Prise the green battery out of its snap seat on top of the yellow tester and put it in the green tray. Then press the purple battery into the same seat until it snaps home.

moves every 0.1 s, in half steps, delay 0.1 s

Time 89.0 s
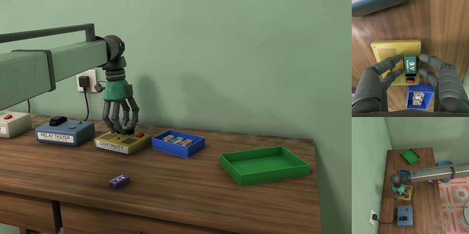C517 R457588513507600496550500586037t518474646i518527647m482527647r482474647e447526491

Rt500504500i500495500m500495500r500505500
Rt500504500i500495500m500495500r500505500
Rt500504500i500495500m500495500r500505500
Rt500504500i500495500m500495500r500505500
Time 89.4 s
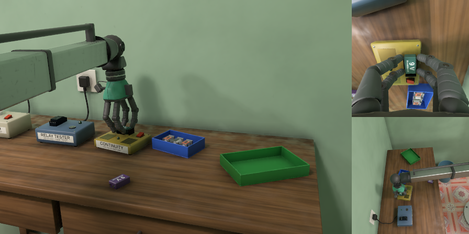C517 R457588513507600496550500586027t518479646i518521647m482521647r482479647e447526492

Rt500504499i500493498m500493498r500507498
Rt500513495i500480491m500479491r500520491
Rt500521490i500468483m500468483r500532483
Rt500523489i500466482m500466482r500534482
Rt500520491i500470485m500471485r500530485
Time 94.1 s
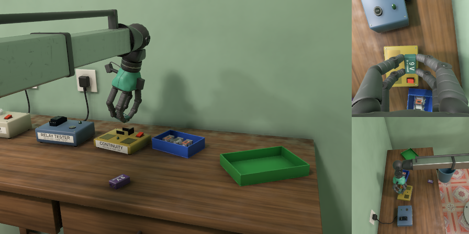C517 R457577513475596514550500586021t519481646i518519646m482519646r482481646e465518480

R542502474498512496500
R560504464497518493500
R574504457495522492500
R582504452494524494500
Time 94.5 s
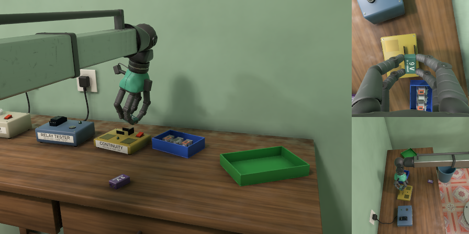C517 R464577509478596515557500582021t519481646i518519646m482518646r482481646e470518475

R588504449494526494500
R588504449493526493500
R588504449493526493500
R588504449493526493500
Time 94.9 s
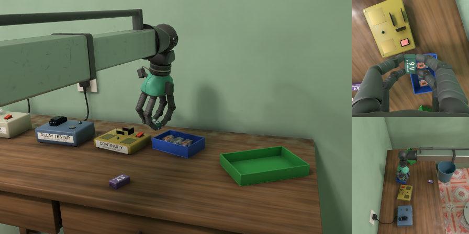C517 R483578498485598514571500570021t519481646i518519646m482518646r482481646e483518465

R587502448493526493500
R586502450492526495500
R587502451492526495500
R589502452492526495500
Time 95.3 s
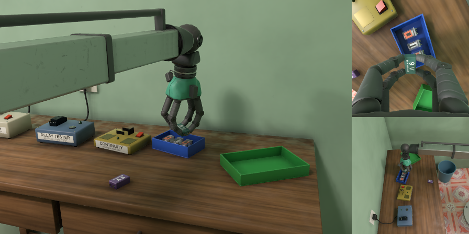C517 R505579484493599510586501552021t519481646i518519646m482518646r482481646e497518456

R588502449492526495500
R588502449489526495500
R587500451490526496500
R587500451490526496500
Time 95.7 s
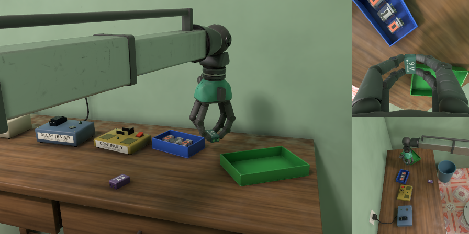C517 R525579473498600504594501533021t519481646i518519646m482518646r482481646e512518450

R581500454490524496500
R572500460492520497500
R555500468494516499500
R538500477496512500500
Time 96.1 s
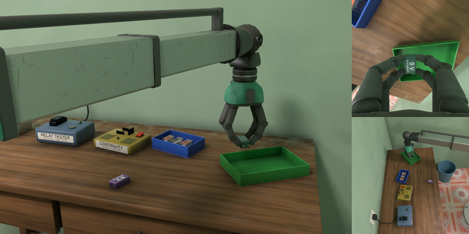C517 R543580462500600498599500515021t519481646i518519646m482518646r482481646e528518444

R525500487497508498500
R513500494498504499500
hold
hold
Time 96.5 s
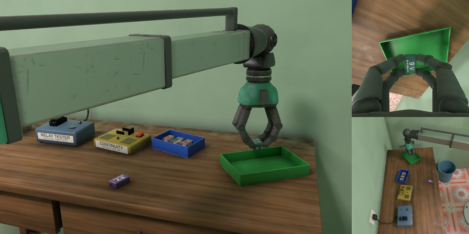C517 R550579458500600495600500509021t519481646i518519646m482518646r482481646e533518442

hold
hold
R500502500
R500512500e500512500
R500530500r500515494e500528500
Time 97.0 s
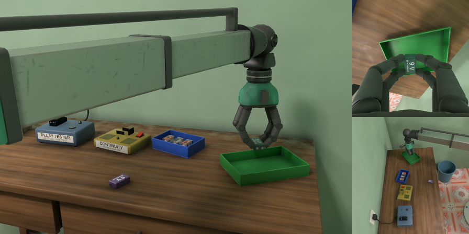C517 R549580458500600495600500509021t519481646i518519646m482518646r482481646e533518442

R500544500e500540500
R500552500e500544500
R500550500e500544500
R500546500e500542500
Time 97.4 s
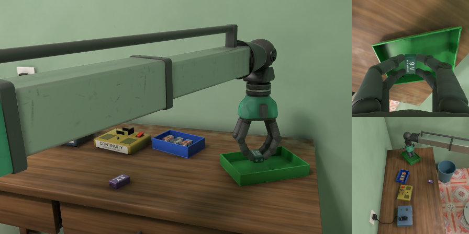C517 R549589458500600495600500509021t519481646i518519646m482519646r482482646e533526442

R500532500e500532500
hold
R500500500
hold
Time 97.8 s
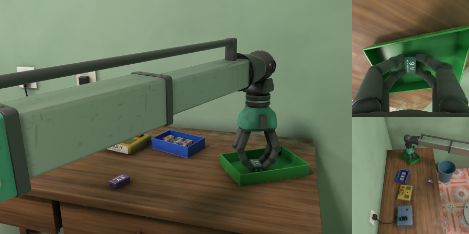C517 R549595458500600495600500509021t519481646i518519646m482519646r482482646e533533442

hold
Rt500507498i500489497m500488496r500513495
Rt500503499i500495498m500494498r500506498
Rt500499500i500501500m500501500r500499500
Rt500498500i500502500m500502500r500499500
Rt500497500i500503500m500503500r500497500
Rt500496500i500503500m500504500r500497500
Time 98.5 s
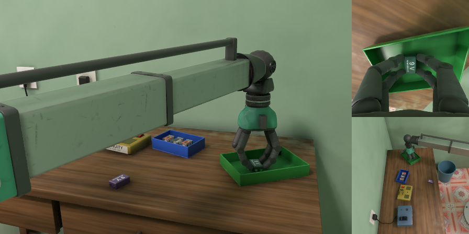C517 R550594458500600495600500509025t519480646i518520647m482520646r482480646e533533442

Ri500503500r500497500
Ri500503500r500497500
Rt500499500m500502500
Rt500499500r500498500
Ri500501500
hold
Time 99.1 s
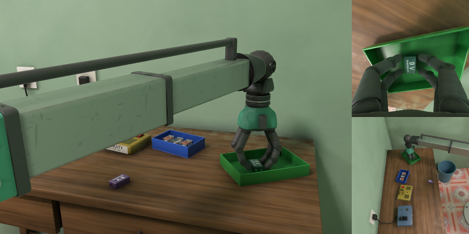C517 R550594458500600495600500509034t519475646i518525647m482525646r482475646e533533442

hold
R500498500
R500486500e500486500
R500472500e500472500
R500462500e500462500
R500464500e500464500
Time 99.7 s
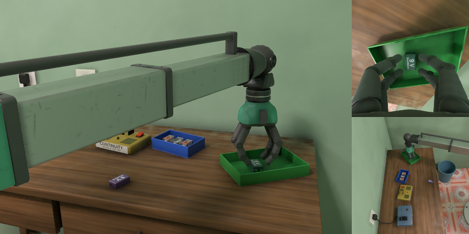C517 R550590458500600495600500509034t519475646i518525647m482525646r482475646e533530442

R500474500e500474500
hold
hold
hold
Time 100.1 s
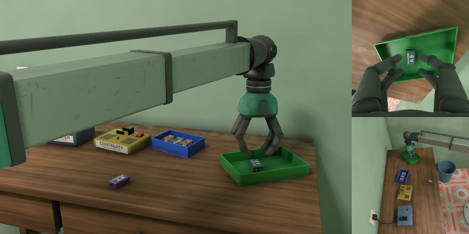C517 R550586458500600495600500509034t519475646i518525647m482525646r482475646e533524442

hold
R483500497500504500500t500497500i500502500m500502500r500497500
R465500492500510500500
R441500489500516500500i500502500m500502500
R422500485502520501500
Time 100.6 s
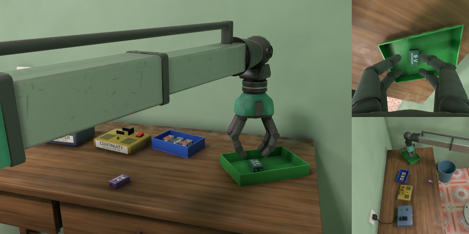C517 R546586458500600495600500505038t519473646i518527647m482527646r482473646e530524441

R408500481503524499500
R399500480503526499500
R397500480500526500500
R395500479500528500500
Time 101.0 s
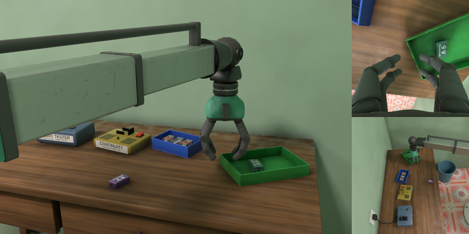C517 R526586454500600497599500487039t519472646i518528647m482528646r482472646e511524436

R396500478502528501500
R396500478502526501500
R397500480503528499500
R397500480503528499500
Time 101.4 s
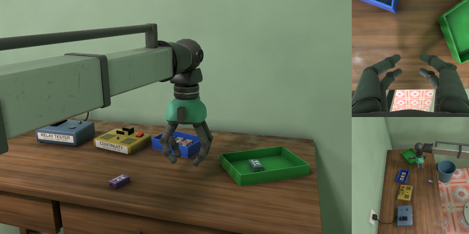C517 R505586450499600498595500469039t519472646i518528647m482528646r482472646e490524430

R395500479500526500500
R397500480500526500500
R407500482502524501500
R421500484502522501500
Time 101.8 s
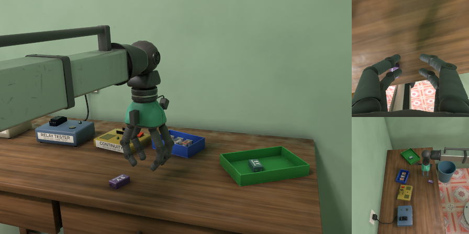C517 R479586445500600499585499448039t519472646i518528647m482528646r482472646e468524424

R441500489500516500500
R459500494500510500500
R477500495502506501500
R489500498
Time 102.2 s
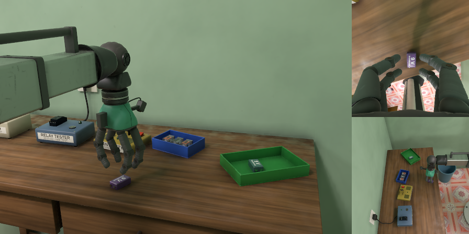C517 R465586443500600500578500437039t519472646i518528647m482528646r482472646e455524420

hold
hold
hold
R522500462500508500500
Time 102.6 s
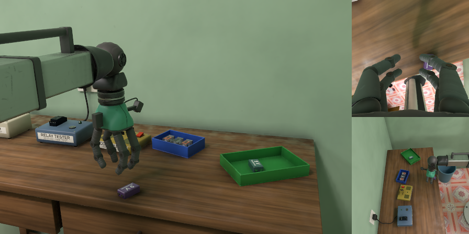C517 R463586443500600500577500436039t519472646i518528647m482528646r482472646e454524419

R543500428500512500500
R534500441500508500500
R514500478498504499500
hold
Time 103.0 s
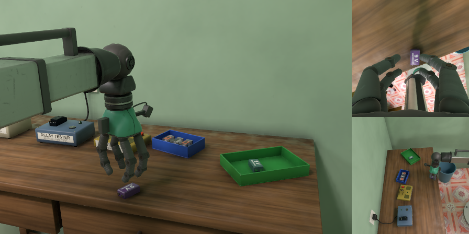C517 R469586432500600501573501432039t519472646i518528647m482528646r482472646e459524409

hold
hold
R507500497
R511500493
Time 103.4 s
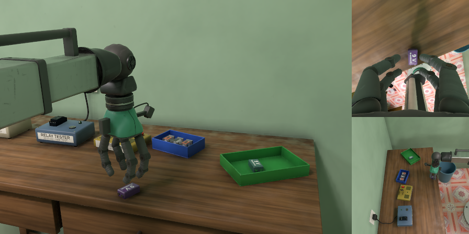C517 R470586432500600500573500431039t519472646i518528647m482528646r482472646e459524409

R510500495
hold
hold
hold
R500504500
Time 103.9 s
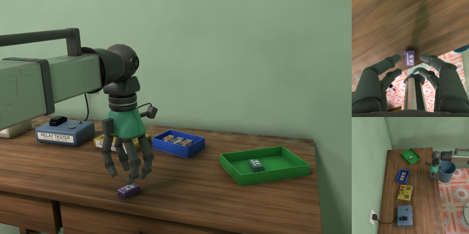C517 R472586431500600500573500431039t519472646i518528647m482528646r482472646e461524408

R500518500e501518498
R500534500e501534498
R500540500e501540498
R500536500e501536498
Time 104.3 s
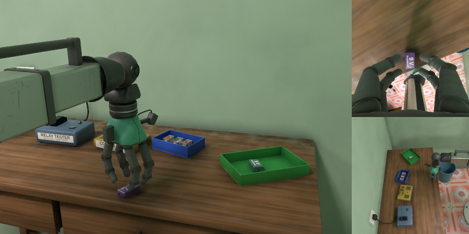C517 R472591431500600500573500431039t519472646i518528647m482528646r482472646e461528408

R500522500e500522500
hold
hold
hold
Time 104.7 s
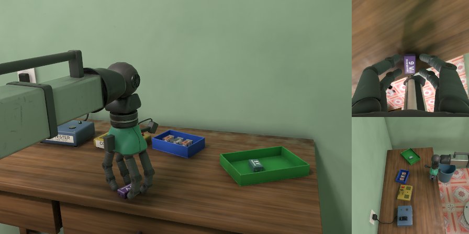C517 R472595431500600500573500431039t519472646i518528647m482528646r482472646e461534408

hold
Rt500504500i500495500m500496500r500504500
Rm500495500
Rt500504500i500495500r500504500
Rt500504500i500495500m500495500r500504500
Rt500504500i500495500m500495500r500504500
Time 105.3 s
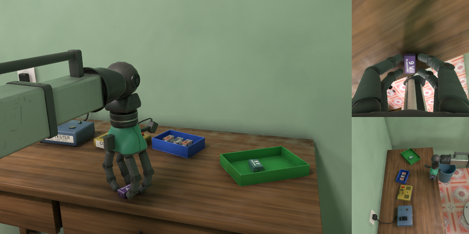C517 R472595431500600500573500431031t519476646i518523647m482524646r482476646e461533408

Rt500504500i500495500r500504500
Rt500504500i500495500m500495500r500504500
Rt500499500i500499499m500495500r500504500
Rt500503499i500494498m500495499r500504499
Rt500510496i500485494m500487495r500513495
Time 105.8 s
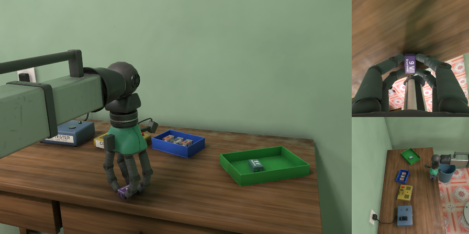C517 R472595431500600500573500431024t519479647i518519647m482519647r482479647e461533408

Rt500516494i500478491m500479491r500521491
Rt500516494i500477490m500478490r500522491
hold
hold
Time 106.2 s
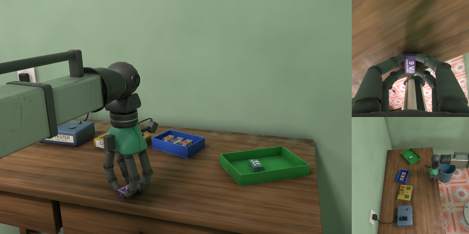C517 R472595431500600500573500431020t519481646i518517646m482517646r482481646e461533408

R500496500
R500482500e501482498
R500464500e501466498
R500452500e501458498
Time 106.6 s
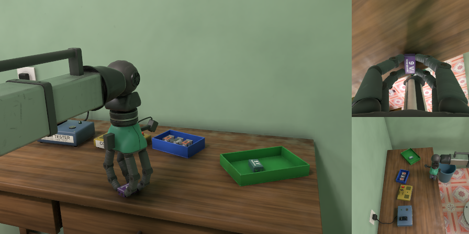C517 R472593431500600500573500431020t519481646i518517646m482517646r482481646e461532408

R500450500e501456498
R500452500e501458498
R500460500e501462498
R500478500e501478498
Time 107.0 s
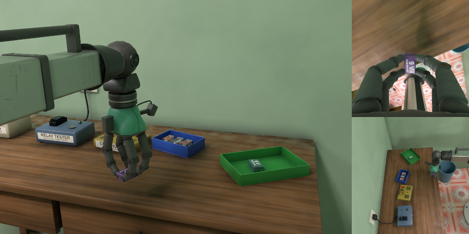C517 R472583431500600500573500431020t519481646i518517646m482517646r482481646e461522408

hold
hold
R496502514500490500500
R494500529500480500500
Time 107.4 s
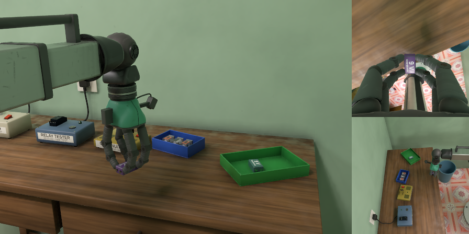C517 R472580431500600500573500431020t519481646i518517646m482517646r482481646e461519408

R491500549500470500500
R488500565500460500500
R485500580500452500500
R484500587502446501500
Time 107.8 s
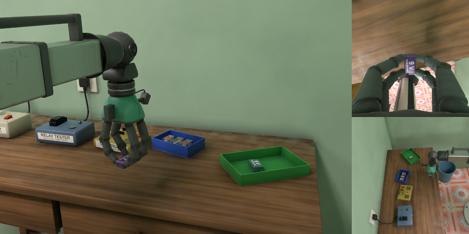C517 R470580439500600500584500446020t519481646i518517646m482517646r482481646e459519418

R483500588502444501500
R483500588500444500500
R483500588500444500500
R484500587502446501500
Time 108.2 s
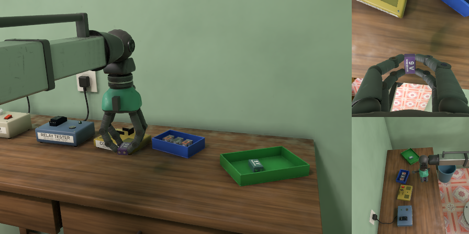C517 R466580461500600500599500490020t519481646i518517646m482517646r482481646e457519437

R483500588502446501500
R483500588500444500500
R484500589500444500500
R483500588502444501500
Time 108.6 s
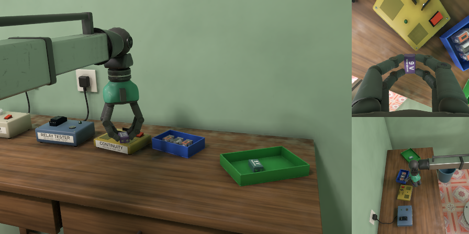C517 R463580481500600500595500532020t519481646i518517646m482517646r482481646e455519457

R483500588502444501500
R484500587500446500500
R486500579500450500500
R488500568500458500500
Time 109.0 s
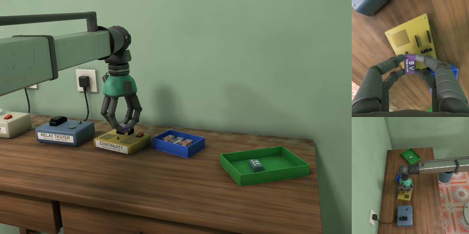C517 R459580501500600500572500569020t519481646i518517646m482517646r482481646e452519477

R490500550500468500500
R493500534502478501500
R496500518503488499500
R497500508501494498500
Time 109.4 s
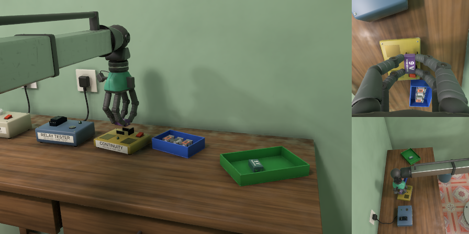C517 R457580512499600500552500585020t519481646i518517646m482517646r482481646e451519488

hold
R500500500
hold
hold
hold
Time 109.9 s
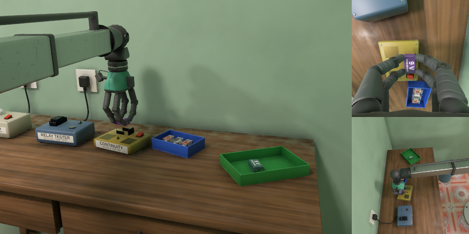C517 R457580514500600500550500587020t519481646i518517646m482517646r482481646e450519489

R503500499
hold
hold
R500500500
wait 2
R500504500
R500516500e502518501
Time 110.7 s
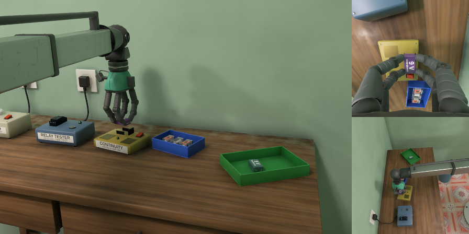C517 R457580514500600500550500587020t519481646i518517646m482517646r482481646e451519489

R500530500e502530501
R500532500e502532501
R500522500e502522501
hold
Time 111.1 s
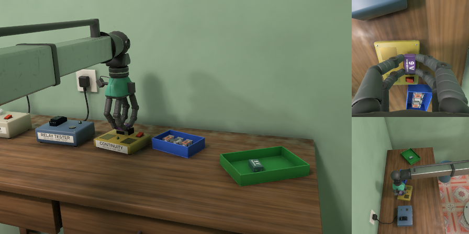C517 R457586514500600500550500587020t519481646i518517646m482517646r482481646e451524489

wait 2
Rt499512496i500483494m500484493r500517494
Rt499509497i500487496m500487495r500513496
Rt500507498i500490497m500490497r500510497
Rt500506498i500492497m500492497r500508497
Rt500506498i500493498m500493497r500507498
Rt500505498i500494498m500494497r500506498
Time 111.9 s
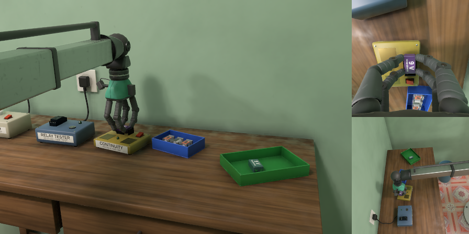C517 R457587514500600500550500587021t519480646i518518647m482518646r482480646e451525489

Ri500495498m500494498r500505498
Rt500504499i500495499m500495499r500505499
R500500500500502500500
Rr500504499
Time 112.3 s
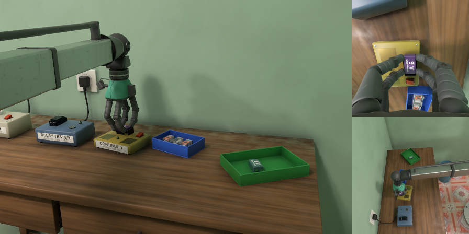C517 R457587513500600500550500587022t519480646i518518647m482519646r482480646e451525489

hold
hold
Rt500503499
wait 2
Rt500502499i500498499m500498499r500502499
Rt500501500i500501500m500501500r500501500
Rt500499500i500502500m500502500r500499500
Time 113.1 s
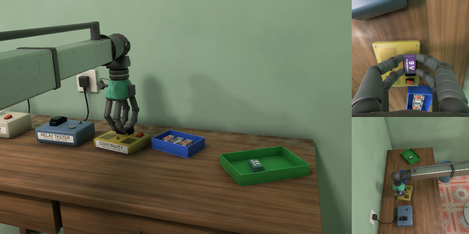C517 R457587513500600500551500586023t519480647i518518647m482519646r482480646e451525489

Rt500497500i500503500m500503500r500497500
Rt500496500i500504500m500504500r500496500
Rt500496500i500505500m500504500r500496500
Rm500503500r500498500
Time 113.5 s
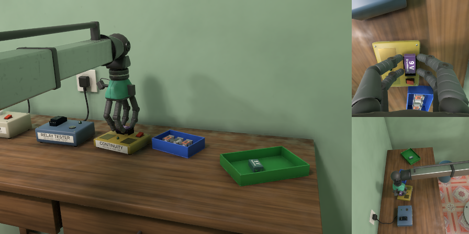C517 R457587513500600500551500586029t519477647i518522647m482522647r482477646e451525489

Rm500502500r500499500
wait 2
R500496500
R500488500e502488501
R500480500e502480501
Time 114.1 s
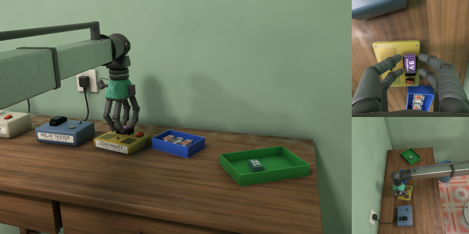C517 R457586514500600500551500586035t519474647i518525647m482525647r482475646e451525489

R500484500e502484501
hold
R500500500
hold
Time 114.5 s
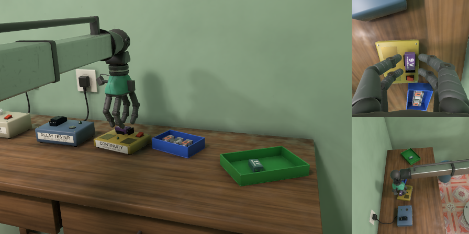C517 R457583514500600500551500586035t519474647i518525647m482525647r482475646e451522489

hold
Rt500505500i500494499m500495500r500504500
hold
Rt500505500i500494499m500495500r500504500
Rt500505500i500495500m500495500r500504500
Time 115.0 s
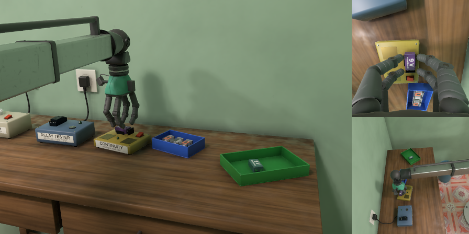C517 R457584513500600500551500586026t519479647i518521646m482521647r482478646e451522489

Rt500505500i500496500m500495500r500504500
Rt500505500i500496500m500495500r500504500
Rt500505500i500495500m500495500r500504500
Rt500505500m500495500r500504500
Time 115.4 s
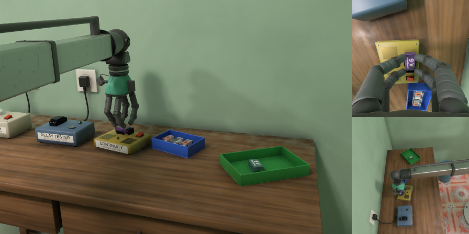C517 R457584513500600500551500586015t519485647i518516646m482516647r482483646e451522489

Rt500505500i500495500m500495500r500504500
Rt500505500i500495500m500495500r500504500
Rt500505500i500495500m500495500r500504500
Rt500505500i500495500m500495500r500504500
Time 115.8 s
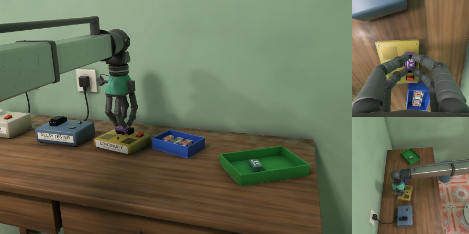C517 R457584513500600500551500586003t519491647i518510647m482510647r482487646e451522489

Rt500504500i500495500m500495500r500504500
Ri500496500r500505500
hold
Rr500505500
